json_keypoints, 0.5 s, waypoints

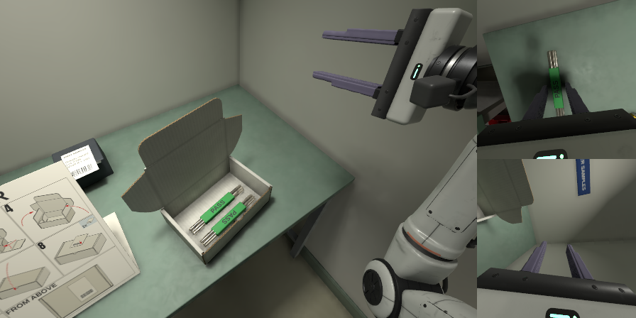R 542 -137 393, 79 55 -26, 37 -9 93, 52. L 362 722 21, -1 10 -99, 58 -81 -9, 45. Base. Head 2 50. Camera 147 3 581, 64 2 -77, 3 -100 0
{"right": {"points": [446.7, -203.1, 423.7, 528.5, -133.2, 359.5, 554.8, -139.8, 425.8]}, "left": {"points": [363.2, 709.7, 140.7, 381.4, 695.4, 18.4, 343.4, 748.4, 24.1]}, "base": [0.0, 0.0, 0.000], "head": [0.035, 0.872]}

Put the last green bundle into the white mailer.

{"right": {"points": [446.6, -203.1, 423.7, 528.4, -133.2, 359.6, 554.6, -139.8, 425.9]}, "left": {"points": [363.1, 710.3, 136.4, 369.8, 712.3, 15.9, 355.0, 732.9, 18.1]}, "head": [0.032, 0.872]}
